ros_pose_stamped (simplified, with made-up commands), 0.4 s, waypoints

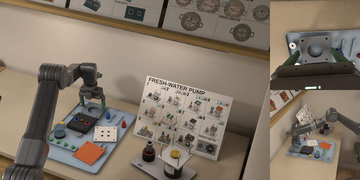R 791 2 42, 5 -5 -100, -13 -99 4, 110. Base. Camera -711 -540 1219, 81 17 -56, 23 -97 4
pose: {position: {x: 0.7909, y: 0.0015, z: 0.0416}, orientation: {x: 0.997, y: -0.063, z: 0.026, w: 0.021}}
gripper: {position: 0.1100}
base: {forward: 0.0000, left: 0.0000, turn_left: 0.000}

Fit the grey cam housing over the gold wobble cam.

pose: {position: {x: 0.7905, y: -0.0014, z: 0.0327}, orientation: {x: 0.997, y: -0.067, z: 0.026, w: 0.016}}
